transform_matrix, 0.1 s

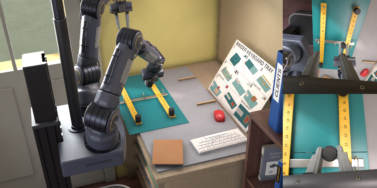R 388 247 91, -4 51 -86, 100 7 0, 27. L 301 396 371, 0 -24 -97, 100 1 0, 39. Base. Camera -74 -1531 1111, 19 84 -51, 96 -26 -6
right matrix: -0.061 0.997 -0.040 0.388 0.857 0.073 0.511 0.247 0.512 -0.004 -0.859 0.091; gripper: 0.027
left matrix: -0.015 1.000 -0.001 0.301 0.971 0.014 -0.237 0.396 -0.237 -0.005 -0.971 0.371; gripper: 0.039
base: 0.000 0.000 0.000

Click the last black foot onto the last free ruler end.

right matrix: -0.179 0.977 -0.112 0.355 0.841 0.211 0.499 0.292 0.511 -0.005 -0.859 0.091; gripper: 0.000
left matrix: -0.013 1.000 -0.002 0.301 0.971 0.012 -0.238 0.396 -0.238 -0.005 -0.971 0.371
